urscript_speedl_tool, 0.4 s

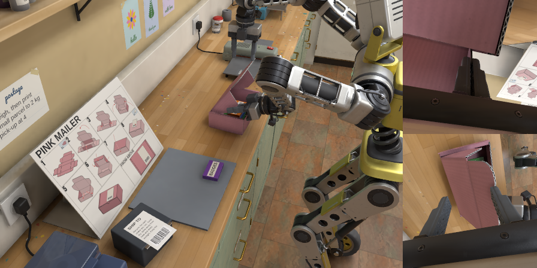R 155 619 1311, 1 100 0, 92 -1 -39, 61. L 107 768 1173, -86 37 36, -38 1 -92, 2. Base. Camera 862, 0 60 80, 100 0 0

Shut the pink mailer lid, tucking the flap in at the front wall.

speedl(in_tool([-0.007, 0.040, 0.069, 0.00, 0.00, 0.00]), a=5) # right
rq_move(114) # right
speedl(in_tool([0.000, 0.000, 0.000, 0.00, 0.00, 0.00]), a=5) # left
rq_move(254) # left
set_base([0.000, 0.000, 0.000])
